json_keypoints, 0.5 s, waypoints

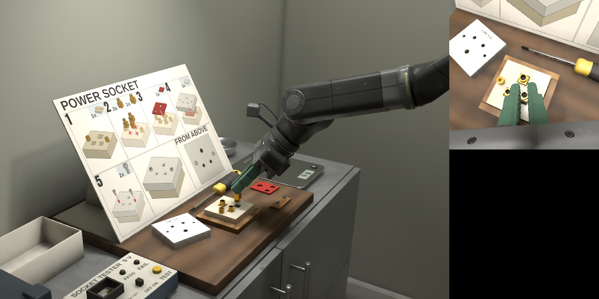R 663 260 97, 45 46 -77, 72 -69 0, 8. Camera -58 892 550, 72 -59 -36, -63 -78 1
{"arm": {"points": [609.2, 205.3, 189.4, 652.5, 270.2, 97.1, 672.9, 250.5, 97.2]}}

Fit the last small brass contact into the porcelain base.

{"arm": {"points": [608.2, 207.1, 180.2, 654.2, 269.4, 87.9, 668.6, 255.5, 87.9]}}
